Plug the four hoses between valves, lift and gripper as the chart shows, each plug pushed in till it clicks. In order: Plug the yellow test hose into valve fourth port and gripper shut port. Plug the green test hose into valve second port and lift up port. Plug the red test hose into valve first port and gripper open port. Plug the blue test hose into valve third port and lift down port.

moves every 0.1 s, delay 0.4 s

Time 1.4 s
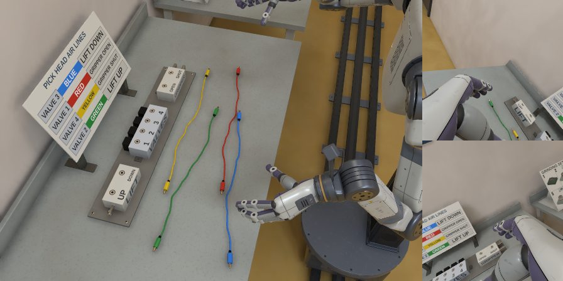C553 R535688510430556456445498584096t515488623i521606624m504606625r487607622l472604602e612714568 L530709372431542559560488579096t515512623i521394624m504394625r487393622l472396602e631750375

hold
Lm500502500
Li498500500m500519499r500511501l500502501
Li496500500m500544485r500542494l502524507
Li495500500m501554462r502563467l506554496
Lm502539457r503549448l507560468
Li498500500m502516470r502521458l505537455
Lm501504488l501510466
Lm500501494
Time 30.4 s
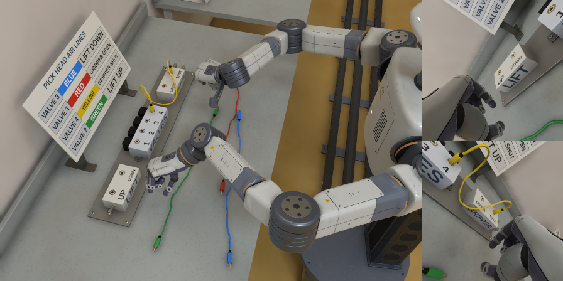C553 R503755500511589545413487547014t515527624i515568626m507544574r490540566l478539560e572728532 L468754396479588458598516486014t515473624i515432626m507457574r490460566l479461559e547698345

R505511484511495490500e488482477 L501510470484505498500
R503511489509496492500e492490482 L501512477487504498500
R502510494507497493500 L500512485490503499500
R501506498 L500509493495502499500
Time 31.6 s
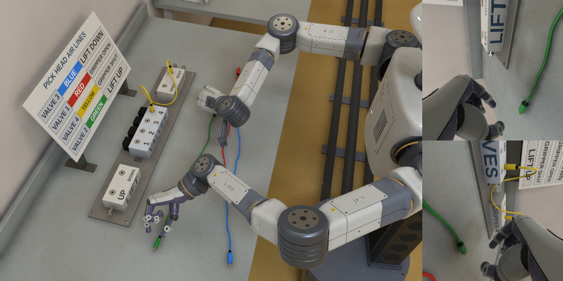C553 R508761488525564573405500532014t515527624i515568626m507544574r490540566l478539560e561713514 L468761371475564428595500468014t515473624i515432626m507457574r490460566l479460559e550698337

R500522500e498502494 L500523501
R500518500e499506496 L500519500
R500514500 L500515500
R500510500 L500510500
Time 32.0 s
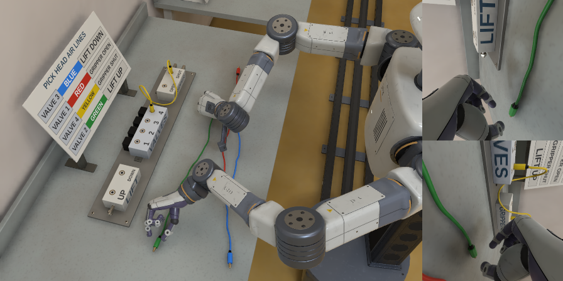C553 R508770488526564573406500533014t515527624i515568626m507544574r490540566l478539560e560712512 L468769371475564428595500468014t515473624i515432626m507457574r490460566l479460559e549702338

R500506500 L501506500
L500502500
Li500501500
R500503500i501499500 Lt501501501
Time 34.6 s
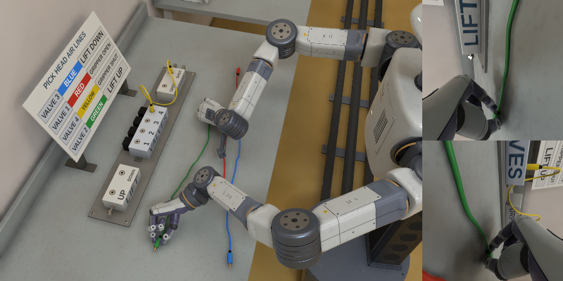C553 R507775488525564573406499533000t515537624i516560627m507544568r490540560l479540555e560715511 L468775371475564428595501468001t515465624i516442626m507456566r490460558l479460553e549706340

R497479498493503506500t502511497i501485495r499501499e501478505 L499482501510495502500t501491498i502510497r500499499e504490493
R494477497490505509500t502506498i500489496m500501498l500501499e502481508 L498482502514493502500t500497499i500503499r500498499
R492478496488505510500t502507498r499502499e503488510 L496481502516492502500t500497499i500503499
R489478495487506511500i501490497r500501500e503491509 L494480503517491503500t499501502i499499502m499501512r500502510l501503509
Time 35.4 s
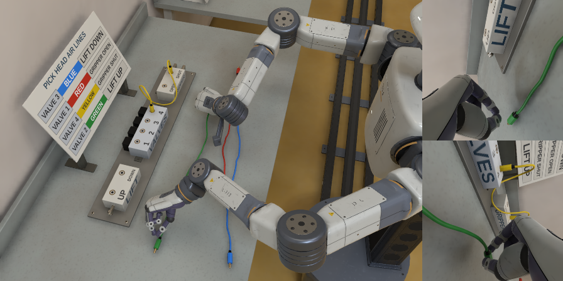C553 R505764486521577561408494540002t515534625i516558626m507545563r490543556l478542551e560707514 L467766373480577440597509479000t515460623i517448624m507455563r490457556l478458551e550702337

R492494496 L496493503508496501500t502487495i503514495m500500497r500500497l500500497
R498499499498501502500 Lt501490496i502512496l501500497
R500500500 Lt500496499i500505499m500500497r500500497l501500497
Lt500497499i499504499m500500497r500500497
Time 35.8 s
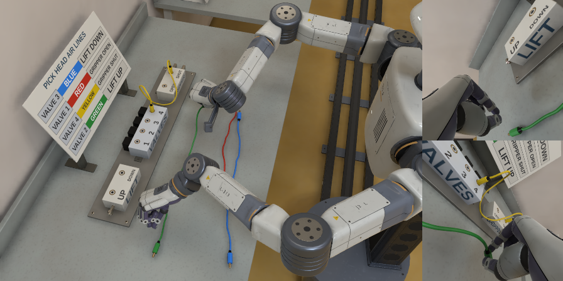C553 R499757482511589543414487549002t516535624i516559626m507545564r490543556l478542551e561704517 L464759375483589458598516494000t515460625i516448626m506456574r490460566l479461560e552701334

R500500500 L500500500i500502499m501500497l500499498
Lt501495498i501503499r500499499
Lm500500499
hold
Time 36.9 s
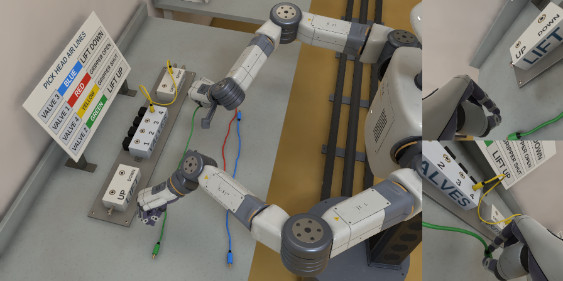C553 R497756481509591540415486551002t516535624i516559626m507545564r490543556l478542551e562705517 L463758376483591461599517497000t515460624i517449626m506456568r490459561l479460555e552701334

L503501491487504497500m500500502r500500502l500500502
L504502490485505497500t500504500m500500501r500500502
L505503489484505497500r500500502
L505505489484505497500r500500502l500501501
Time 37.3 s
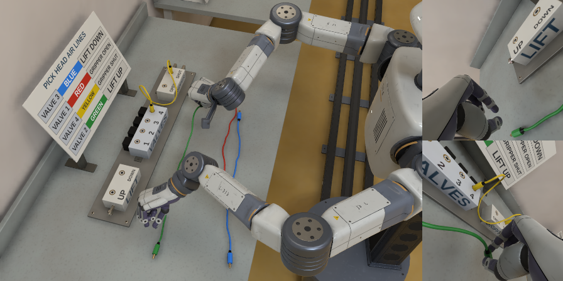C553 R497756481509591540415486551002t516535624i516559626m507545564r490543556l478542551e562705517 L464758374484587454599514492005t515468624i516439626m506456572r490459563l479460557e552700334

L504506491486505497500
L503507493488505497500e498497504
L502507496490504498500
L501507498492503499500
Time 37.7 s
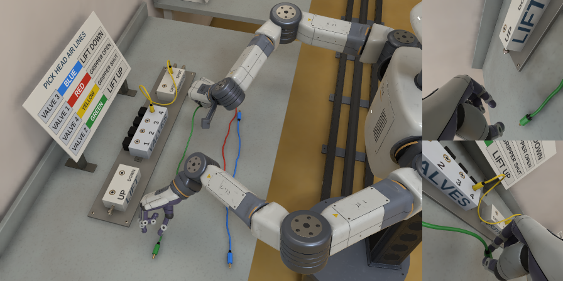C553 R497756481509591540415486551002t516535624i516559626m507545564r490543556l478542551e562705517 L466758369483575436598507482015t515474624i515432626m506456574r490459565l479460559e551699335

L501505500495501499500
hold
L500500500
hold
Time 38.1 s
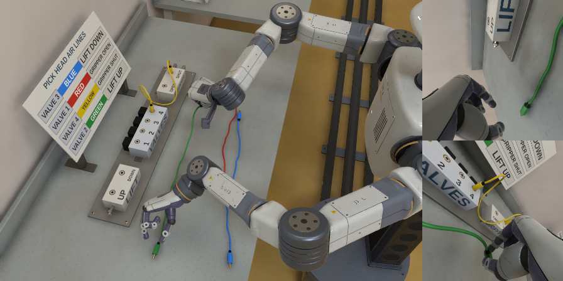C553 R497756481509591540415486551002t516535624i516559626m507545564r490543556l478542551e562704517 L467760366481566428597502477015t515474624i515432626m506456574r490459566l478461559e551698336

hold
hold
hold
L501509500
L501518500
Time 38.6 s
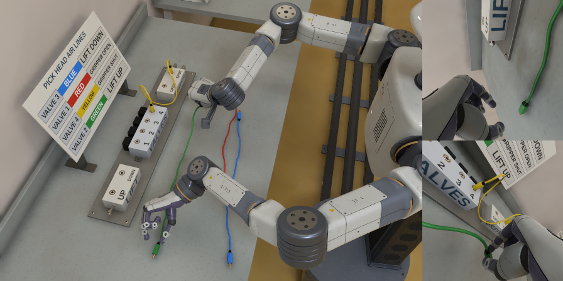C553 R497756481509591540415486551002t516535624i516559626m507545564r490543556l478542551e562704517 L467761366482564426597500476015t515474624i515432626m506456574r490459566l478461559e550699337

L501524501
L500524501
L500522501
L500519500
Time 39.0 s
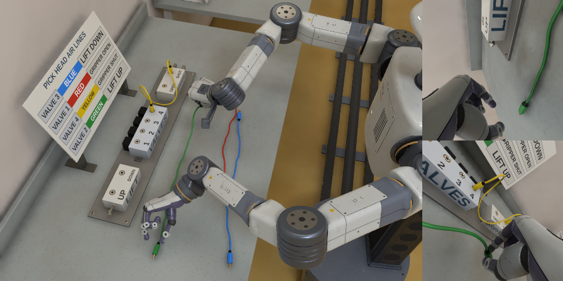C553 R497756481509591540415486551002t516535624i516559626m507545564r490543556l478542551e562704517 L467762366482564426597500476015t515474624i515432626m506456574r490459566l478461559e550699337

L500514500
L500511499e498503503
L500506500
hold
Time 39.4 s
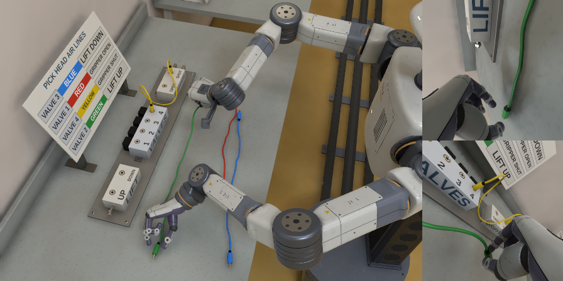C553 R497756481509591540415486551002t516535624i516559626m507545564r490543556l478542551e562704517 L467771367482564426597500476015t515474624i515432626m506456574r490459566l478461559e549705339

Rt500509497l500500501
Lt501499501
hold
hold
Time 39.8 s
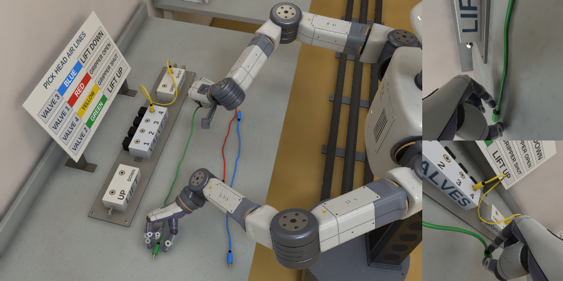C553 R497756481509591540415486551002t516535624i516559626m507545564r490543556l478542551e562704517 L467776367482564426597500476015t514474624i515432625m506456574r490459566l478461559e548706340

Lt501494500i500505500
hold
Lt501493500i500506500
Lt501494500i501507500
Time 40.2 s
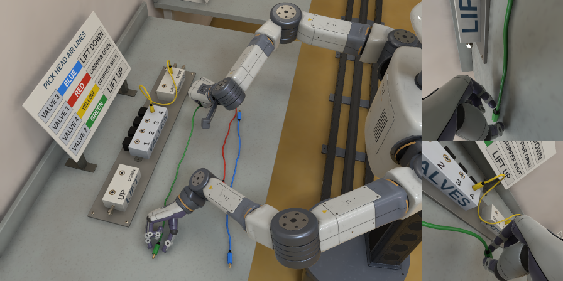C553 R498756481509591540415486551002t515535624i515559626m507545564r490543557l478542552e562704517 L467776367482564426597500476015t514474625i515432626m506456574r490459566l478461559e548706340

Lt501494500i501508500
Lt501494499i501509499
Li501510499
Lt501494498i502510497
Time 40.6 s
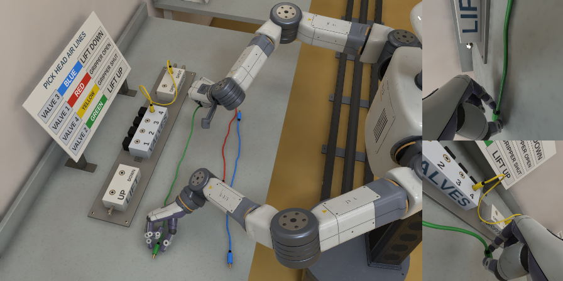C553 R498756481509591540415486551002t515535624i515559626m507545564r490543557l478542552e562704517 L467776367482564426597500476008t514469625i515435626m506456574r490459566l478461559e548706340

Lt502487495i503516494m500500497r500500497l501499498
Lt502481493i504521491
Li504520492m500500497r500500497l501500497
Lm500500497r500500497l500500498
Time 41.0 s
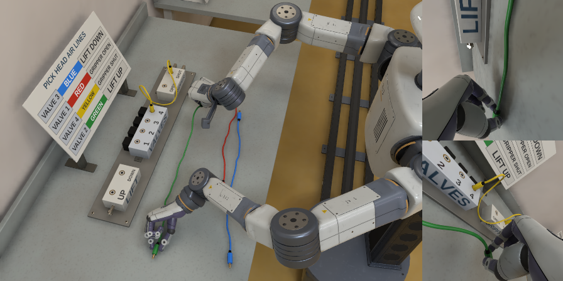C553 R498756481509591540415486551002t515535624i515559626m507545564r490543557l478542552e562704517 L467775367481564426597501476002t515464625i515439627m506456574r490459566l478461559e548706340

Lm500500497l500500498
Lm500500497r500500497l500500498
hold
Lm500500497r499500497l500499498
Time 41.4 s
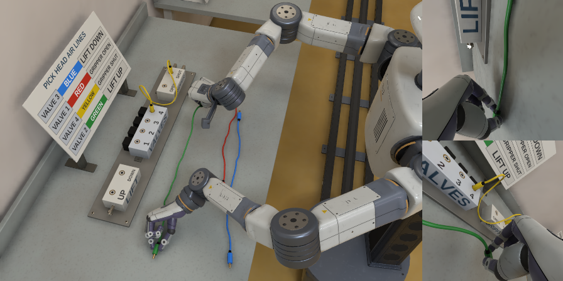C553 R498756481509591540415486551002t515535624i515559626m507545564r490543557l478542552e562704517 L467775367481564426597501476000t515464624i516441626m506456571r490459563l479460557e548706340

hold
R498497499 L501498501t503482493m500500497r500499498l500499498
R497492498 L500490501
R495489497498501501500 L499484501504499500500t503484494i501518493m500499498r500499498l500499498
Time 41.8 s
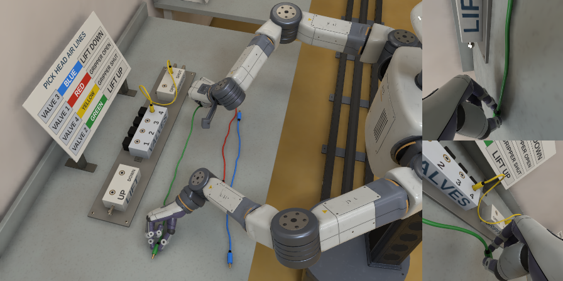C553 R498756481509591540415486551002t515535624i515559626m507545564r490543557l478542552e562704517 L467775366481564425597501477000t515463624i517441626m506456567r490460559l479460554e548706340

R494490496497501503500 L499482501508496501500t503489496i499513495m500499498
R492491495495502505500 L498481501513494502500t503492498i499510497m500499499r499499499
R490492494493503507500 L496480503515492503500i501509497
R488493493491504508500 L495480504517492503500m500500501r500499500
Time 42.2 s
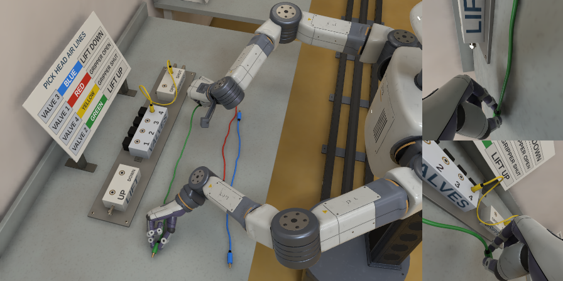C553 R497754481509591540415486551002t515535624i515559626m507545564r490543557l478542552e561704517 L467773367482564426597500476000t515463624i518441626m506456564r490459557l478459552e549706340

R487493493490504508500 L495480505517491503500t501490497l501500501e503493495
R487493493490504509500 L494480507517491503500e503493496
R486494492490504509500 L493481508518491504500e502494497
R485495492490504509500 L492483509518492504500
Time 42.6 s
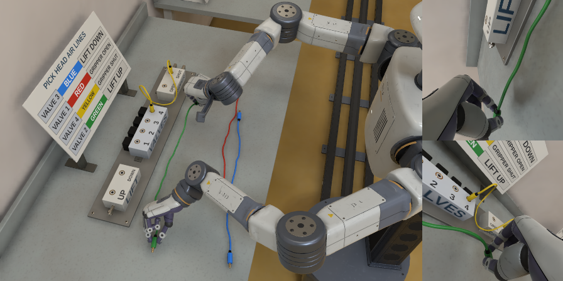C553 R493751478504594533418484555002t515535624i515559626m507545564r490543557l478542552e561703516 L466766368485576437599507486002t517465625i516441626m506455563r490458556l478458551e550703336

R485496491489504510500 L491484509517492503500
R485497492489504510500 L491485510517491503500
R485497493489504509500 L491487511517491503500
R485498493489504509500 L490488512518491504500
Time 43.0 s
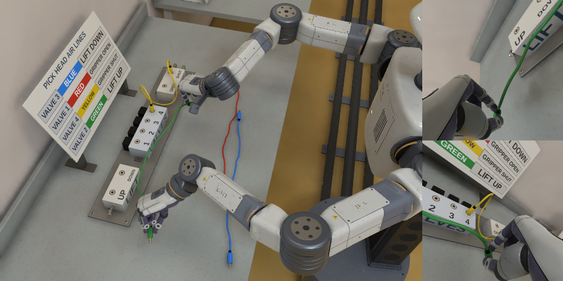C553 R487748475494598519423483562002t515535624i515559626m507545564r490543557l478542552e561704516 L464758372488589456599514500002t517464625i516440626m506455563r490457556l479458552e551701335

R485498492490505510500 L489489512518492504500t499491497
R484498492490505510500e499503497 L489491513517492504500
R484499492490504509500 L489492513517491503500
R484500494489504509500 L488493513518491503500
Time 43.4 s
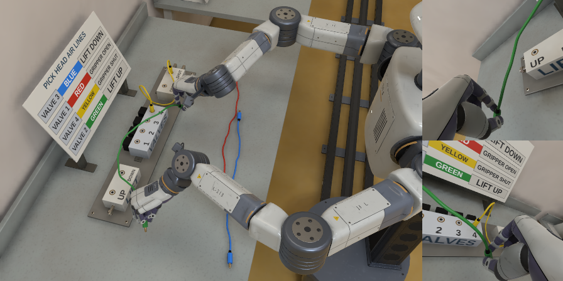C553 R480747471480598503430484570002t515535624i515559626m507545564r490543557l478542552e561707516 L460752377488597479597516518002t517464625i516440626m506455563r490457556l479458552e551701335

R484501493489504509500 L488494513518491504500e497501505
R484501493489504510500 L488496513517492504500e497503505
R484501493490504510500 L488496514517492504500e496506506
R485503494490505509500 L487498513517491503500e498508506
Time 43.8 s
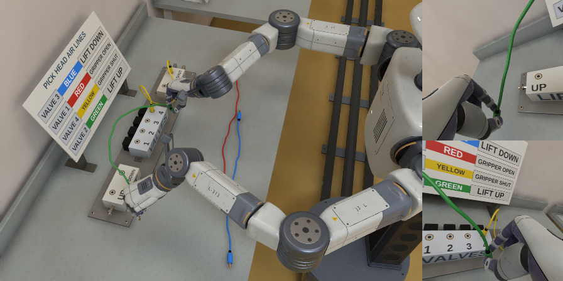C553 R473746467468594491437485576002t515535624i515559626m507545564r490543557l478542552e561709514 L455749383484599502593514533002t515464624i516440626m506455563r490457556l479458552e550703337

R484503494490505509500 L487499514518491504500
R484504495489504509500 L487500513518491504500
R483504496489504510500 L486500513518492504500
R485505496491504509500 L487503512517492503500
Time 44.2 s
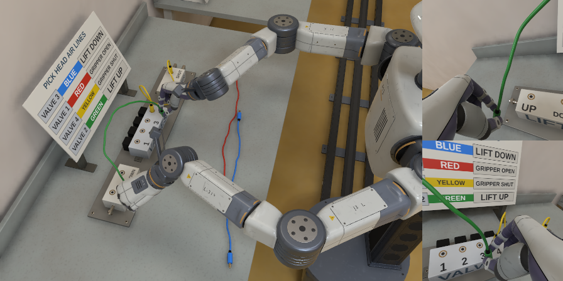C553 R467747464457588482442489581002t515535624i515559626m507545564r490543557l478542552e560712513 L450747389479596520589510545002t515464624i516440626m506455563r490457556l479458552e549704338

R486505497492504508500 L487504512516492503500
R485506497494502505500 L485507512513493503500
R484508499 L482508513509496502500
R485509500 L481509512504498501500
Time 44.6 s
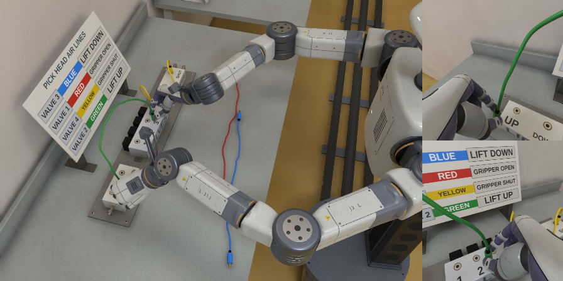C553 R460748462445579472448494585002t515535624i515559626m507545564r490543557l478542552e560716511 L445747395471587540582502557002t515464624i516440626m506455563r490457556l479458552e548708341

R488507501 L484509509
R492504501 L490507505t501491497
R497501500 L496503502
hold
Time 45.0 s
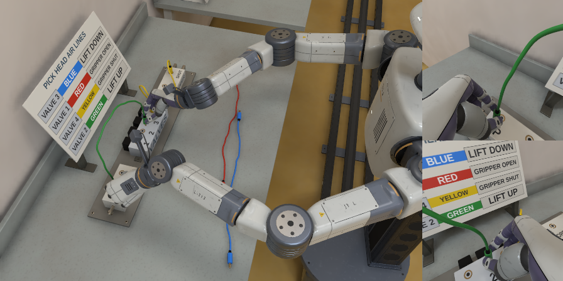C553 R454750461440574469451497587002t515535624i515559626m507545564r490543557l478542552e559720507 L438750400465578551578494563002t515464624i516440626m506455563r490457556l479458552e546712346

hold
hold
hold
hold
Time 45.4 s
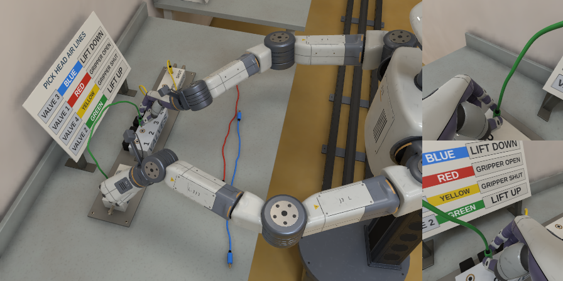C553 R451752461440574469451497587002t515535624i515559626m507545564r490543557l478542552e559720504 L434752402464578551577494563002t515464624i516440626m506455563r490457556l479458552e544714353

L500500500
R500499500
hold
hold
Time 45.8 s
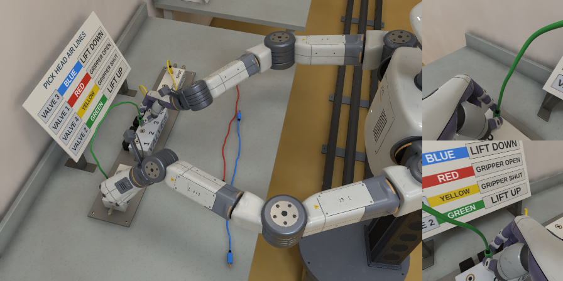C553 R451752461440573469451497587002t515535624i515559626m507545564r490543557l478542552e559720504 L434752402464578551577494563002t515464624i516440626m506455563r490457556l479458552e544714353

hold
R499503499501501500500 L500502500499500502500
R499506498502501499500 L499505500498500505500
R499508498503500499500 L500507500498500505500e501503496
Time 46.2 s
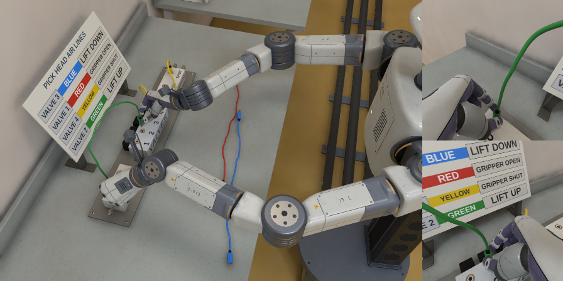C553 R451752461440573469451497587002t515535624i515559626m507545564r490543557l478542552e559720504 L434752402464578551577494563002t515464624i516440626m506455563r490457556l479458552e544714353

R500507499 L500507500499500504500e500501497
R500506500e499498499 L500506500499500503500
R500506500e500498500 L500505500
R500505500e499501498 L500506499
R500507500 L500507499
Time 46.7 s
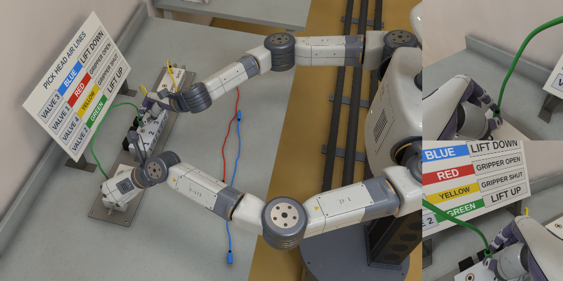C553 R450754461440575471451495587002t515535624i515559626m507545564r490543557l478542552e558721502 L434754402461578549577499563002t515464624i516440626m506455563r490457556l479458552e544715352

R500507501 L500507500
R500507501 L500507501
R500506500 Lt501490497i501511497
Rt500510497i502488496 L500505500t501488497i502512496
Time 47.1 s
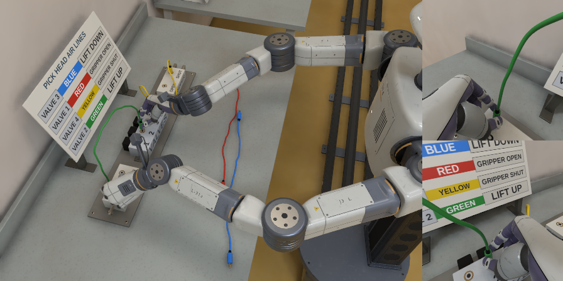C553 R451756461440575471451495587002t515535624i515559626m507545564r490543557l478542552e559721502 L434756402459577549577502563002t515464624i516440626m506455563r490457556l479458552e545715352

R499504500500500499500t499512496i502486495m500500499l501500499 Lt501487496i502514495
Rt500513496i503485495 Lt501485495i503516494m500500499l500500499
Rt500515495i503484494 Lt501483494i503517494
Rt500517494i503482493r500501499 Lt501482493i503519493
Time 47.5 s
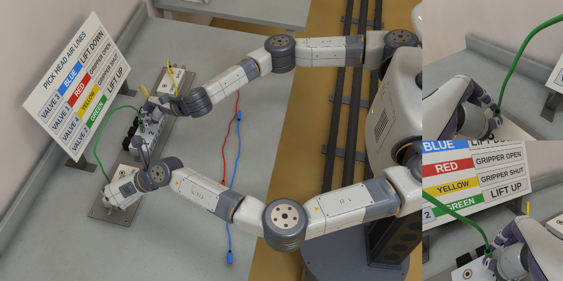C553 R451758461440575471451494587002t516536624i515559626m507545564r490543557l478542552e559722502 L434757402458577549577502563002t516464624i516440626m506455563r490457556l479458552e545716352

Rt500518494
R499504500t502526489i505473488 L499504500t502474489i503527488m500500501l500500501
R499505500t503533483i507466482 L499505500t503467484i505534482
R499507500t503534483 L498507500t504466483i506535481
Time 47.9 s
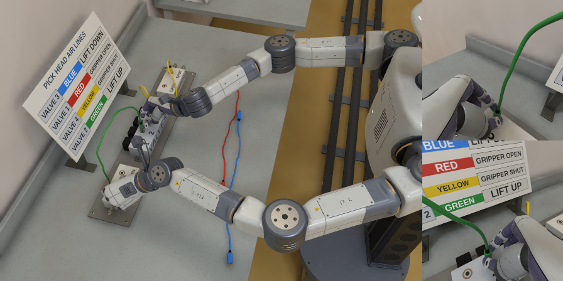C553 R451758461440575471451495587001t516536624i516559626m507545563r490543557l478542551e559722502 L434757402458577549577502563001t516464624i517441626m506455563r490457556l478458551e545716352

R499509500 L498510501
R498511499i507465481 L499512501m500500499l500500499
R498513499 L499513501
R498512499 L499513501
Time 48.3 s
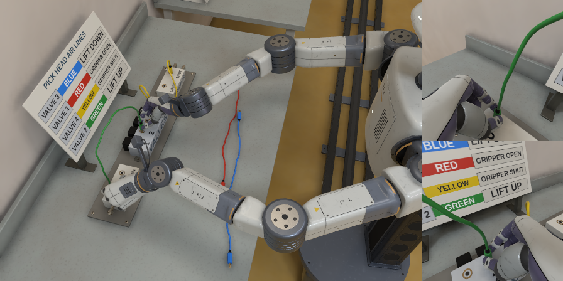C553 R451758461440575471451495587000t516536624i516558626m507545563r490543556l478542551e559722502 L434758402458577549577502563000t516463624i517441626m506455563r490457556l478458551e545716352

hold
hold
hold
hold
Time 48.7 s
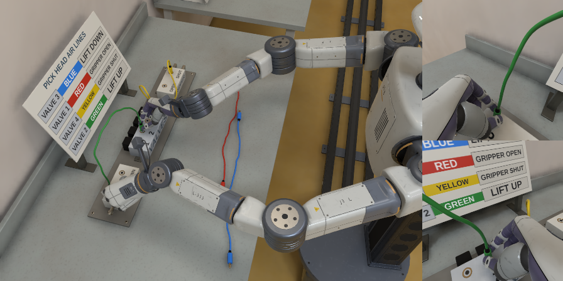C553 R451759461440574471451494587000t516537624i516558626m507545563r490543556l478542551e559723501 L434759402458576549577503563000t517463624i516441626m506455563r490457556l478458551e545717352

R497512500 L498513502t502467483
R497513500 L498515502
R497516500 L499517502
R497518499 L498520502
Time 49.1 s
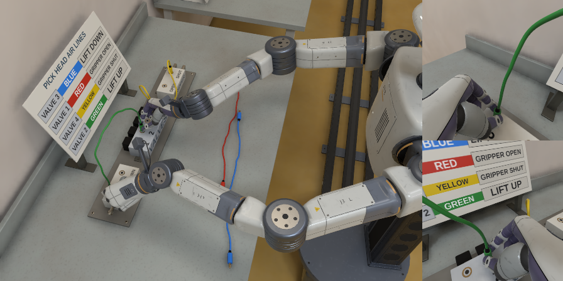C553 R451759461440574471451494587000t516537624i516559626m507545563r490543556l478542551e559723501 L434759402457576549577503563000t517463624i516441626m506455563r490457556l478458551e545717352

R497518499
Rt503532484i507464480
hold
hold
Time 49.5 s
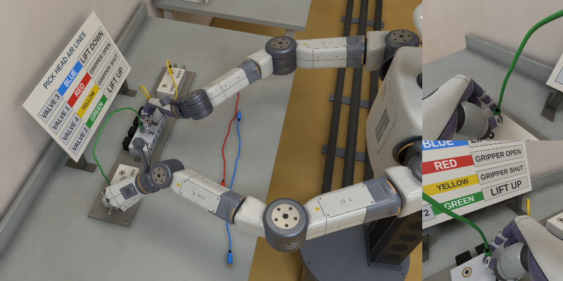C553 R451759461439574471451494587000t516537624i516559626m507545563r490543556l478542551e559723501 L434759402457576549577503563000t517462624i516441626m506455563r490457556l478458551e545718353

R498507500t501519493i503479492 L499508501t501481493i504521492
R500501500t500502500i500498500 L500503500t500498500i500502500
R500501500t500498500i500502500 L499501500t500502500i499498500
R502501501t500496500i500503500 L501501500t499503499i498497499
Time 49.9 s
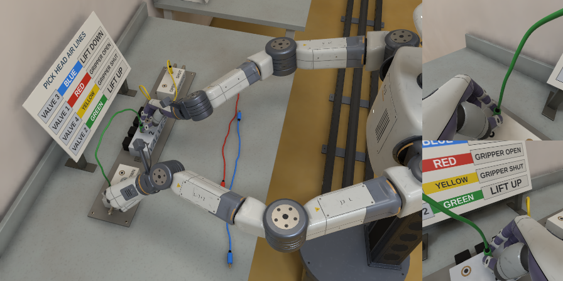C553 R451761461439574471451494587000t517537624i516558626m507545563r490543556l478542551e559724501 L434760402457576549577503563000t517462624i516441626m506455563r490457556l478458551e545718353

R509499505t500491500i500508499m500500502r500499502l500499501 L507499493t499509499i499492499m500500502r500501502l500501501
R519496510t499491500i500509499m500499505r500498503l500498504e505497526 L514497485t498510500i498492499m500501505r500500504l501502504
R528493515502499499500t499494500i500505499m500497506r500498507l501497504 L522492480499501499500t499507501i499495500m500503506r500501503l501503504
R531491518505498497500t499498500m499500506r500500504l501499505 L527490482496502499500t499502501i499500500m500500505r500502506l501501505e513490466
